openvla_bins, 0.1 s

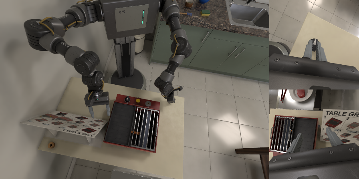R -179 130 699, 4 87 50, -99 10 -10, 70. L 302 77 1045, 45 38 81, 3 90 -44, 12. Base. Camera 1027, 5 -44 -90

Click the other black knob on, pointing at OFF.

128 128 128 128 128 128 163 117 126 115 127 139 151 0 128 128 128
